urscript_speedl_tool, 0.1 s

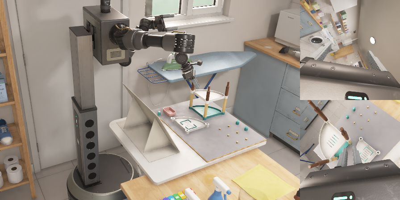R 319 869 1762, 54 84 -8, -13 -1 -99, 17. L 188 612 2192, 95 -20 -22, -28 -84 -46, 110. Base. Camera 2010, 2 48 87, 100 -4 0

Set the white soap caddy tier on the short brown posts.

speedl(in_tool([-0.222, 0.022, 0.041, 0.28, -0.22, -0.42]), a=5) # right
rq_move(217) # right
speedl(in_tool([0.000, 0.000, 0.000, 0.00, 0.00, 0.00]), a=5) # left
rq_move(0) # left
set_base([0.000, 0.000, 0.00])
